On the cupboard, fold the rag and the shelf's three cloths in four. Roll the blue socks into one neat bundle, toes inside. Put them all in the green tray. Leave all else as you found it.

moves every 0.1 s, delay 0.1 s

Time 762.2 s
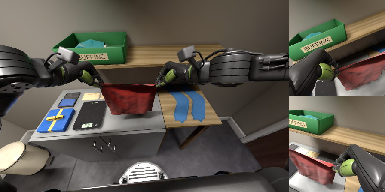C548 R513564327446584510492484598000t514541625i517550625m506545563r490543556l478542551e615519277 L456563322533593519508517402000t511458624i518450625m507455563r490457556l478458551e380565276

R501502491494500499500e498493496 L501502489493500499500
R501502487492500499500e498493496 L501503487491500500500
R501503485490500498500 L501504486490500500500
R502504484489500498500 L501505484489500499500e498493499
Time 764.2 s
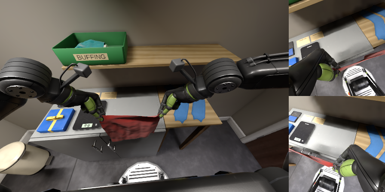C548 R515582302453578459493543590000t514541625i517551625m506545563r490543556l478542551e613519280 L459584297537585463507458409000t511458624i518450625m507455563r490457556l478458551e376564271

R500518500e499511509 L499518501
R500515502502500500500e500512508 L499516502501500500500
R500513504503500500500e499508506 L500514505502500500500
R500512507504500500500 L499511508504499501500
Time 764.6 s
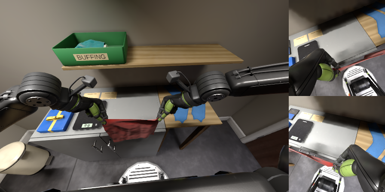C548 R515590302453578459493542590000t514541625i517551625m506545563r490543556l478542551e613524284 L458591298537585463507458409000t511458624i518450625m507455563r490457556l478458551e375568268

R500511510506500501500e500511506 L499510510506499501500
R499510512507500501500e502516507 L499511511508500500500e500509494
R499510513508500501500e500514507 L499511513508500500500e500511494
R499511513508500501500 L499511513508500501500
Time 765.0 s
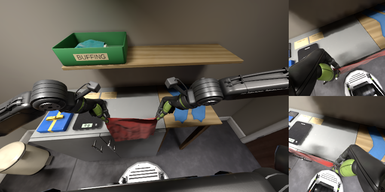C548 R515596308452581466492534594000t514541625i517551625m506545563r490543556l478542551e613528287 L458598303537588471508466406000t511458624i518450625m507455563r490457556l478458551e375571266

R499511513508500501500 L499511513509500501500
R499513513508500500500 L499513513509500501500
R499514514509501500500 L499514514508500501500
R499515514509501501500 L498515515508500501500
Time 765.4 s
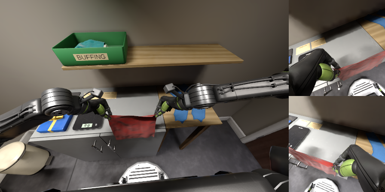C548 R514602314452584476492523597000t514541625i517550625m506545563r490543556l478542551e612533290 L458603310536592482508478403000t510459624i518450625m507455563r490457556l478458551e375575264

R499515514509500501500 L499515515509500500500
R499515515509500501500 L499515515509500500500
R499515516509500501500 L498516515509499501500
R499516516509500501500 L499516515509499501500
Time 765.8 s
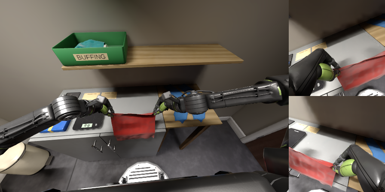C548 R514608321451586486492511599000t514541625i517550625m506545563r490543556l478542551e611541293 L457610316535593492507489401000t510459624i518450625m507455563r490457556l478458551e375578261

R499516515509500501500e496516506 L499515515509500501500
R499515515508500501500 L499514516509500500500
R499514515508500501500 L499514516509500500500
R499514516509501501500 L498515515509500501500
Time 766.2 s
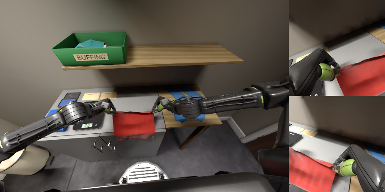C548 R513617330450587499491497600000t514541625i517550625m506545563r490543556l478542551e610548296 L456618325534594506508504400000t510459624i518450625m507455563r490457556l478458551e376583259

R499514516509501501500 L499514516509500501500
R499514516508500501500 L499513516508500500500
R499513515507500501500 L499513515507499500500
R499511514507500501500 L499511514507499501500
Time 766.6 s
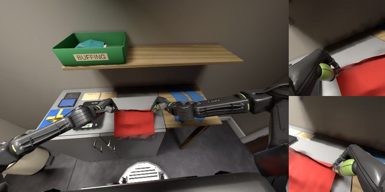C548 R513623338449586510492484598000t514541625i517550625m506545563r490543556l478542551e608557297 L456625333533593518508516402000t510459624i518450625m507455563r490457556l478458551e378588258

R499509514506500501500e495511503 L499509514507500501500
R499507514506500501500e494508504 L499508514506500500500
R499507514505500500500e495509503 L499506515505500500500
R499506515505501500500e495509503 L499505515505500500500
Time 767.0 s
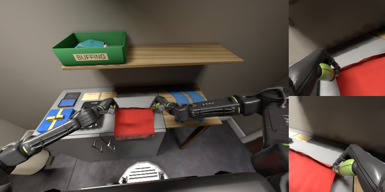C548 R512627344448584516492476597000t513541625i517550625m506545563r490543556l478542551e606562298 L455629339532591526508525403000t510459624i518450625m507455563r490457556l478458551e380592257

R499506514505501501500 L499505514505500500500
R499504513504500501500 L499505512504500500500
R499503511503500500500 L499503511503500501500
R500502508503500500500 L499501508503500501500
